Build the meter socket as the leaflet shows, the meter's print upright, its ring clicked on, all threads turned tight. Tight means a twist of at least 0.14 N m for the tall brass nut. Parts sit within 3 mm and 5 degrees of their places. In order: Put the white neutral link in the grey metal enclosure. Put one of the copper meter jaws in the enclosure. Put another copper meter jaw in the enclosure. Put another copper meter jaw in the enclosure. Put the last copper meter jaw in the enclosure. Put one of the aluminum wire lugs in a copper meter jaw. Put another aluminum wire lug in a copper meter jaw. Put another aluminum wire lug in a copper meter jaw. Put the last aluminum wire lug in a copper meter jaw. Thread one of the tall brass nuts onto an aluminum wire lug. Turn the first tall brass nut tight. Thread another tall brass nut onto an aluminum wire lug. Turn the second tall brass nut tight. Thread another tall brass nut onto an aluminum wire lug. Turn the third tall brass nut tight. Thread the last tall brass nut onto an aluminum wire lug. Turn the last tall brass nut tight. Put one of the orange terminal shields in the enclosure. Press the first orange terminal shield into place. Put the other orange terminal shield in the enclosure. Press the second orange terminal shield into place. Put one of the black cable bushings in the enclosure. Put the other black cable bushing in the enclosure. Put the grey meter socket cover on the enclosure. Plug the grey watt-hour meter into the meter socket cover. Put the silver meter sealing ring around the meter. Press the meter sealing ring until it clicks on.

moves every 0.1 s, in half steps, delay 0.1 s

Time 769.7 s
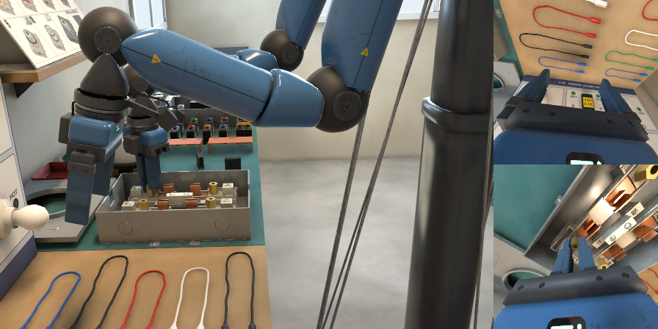C520 R445607501500600500572500431016e520539526 L444575406476597495502495400094e533543424

R500500500500608500500
R500500500501608502500
R500498500501608502500
R500498500500608500500
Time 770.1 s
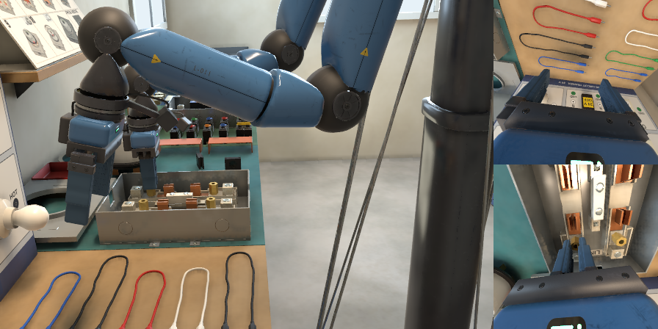C520 R446607500500600500498500400016e521539526 L444575406476597495502495400094e533543424

R500498500500608500500
R498498501500608500500
R498498501500608500500
R498498501500608500500
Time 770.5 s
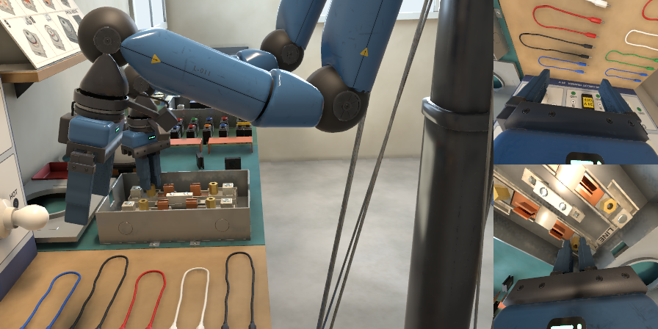C520 R445607500500600500425500434016e521539526 L444575406476597495502495400094e533543424

R500498500500608500500
R501498502500608500500
R501498502500608500500
R501498502500608500500
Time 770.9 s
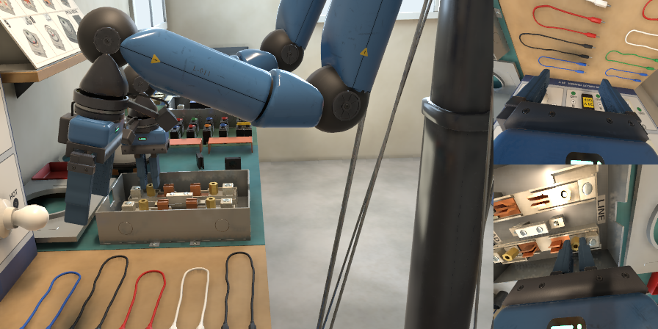C520 R445607500500600500401500511016e521539526 L444575406476597495502495400094e533543424

R501498502500608500500
R501498502500600500500
R501498502500586500500
R501498502500550500500
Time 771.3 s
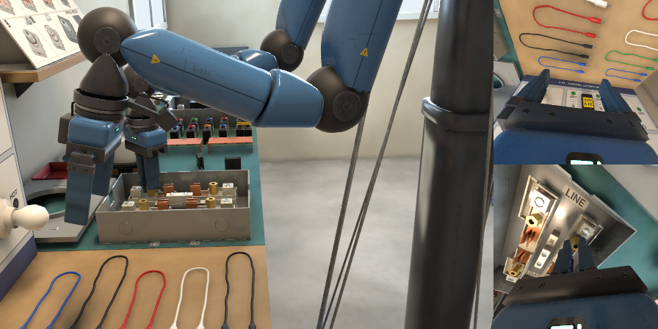C520 R445607500500600500437500578016e521539526 L444575406476597495502495400094e532543424

R501498502500516500500
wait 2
R501498502500500500510
R501498502500500500509
hold
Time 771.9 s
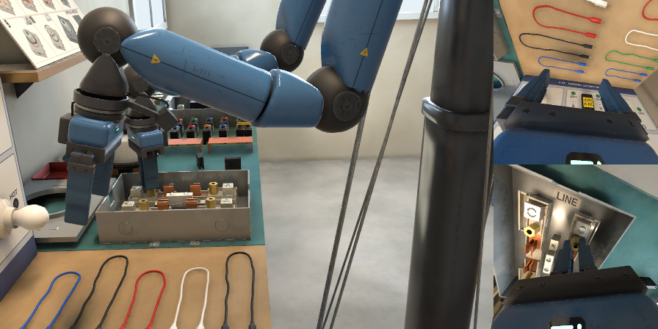C520 R445607500500600500450500586016e521539526 L444575406476597495502495400094e533543424

hold
hold
R502500499
R501500497500482500500
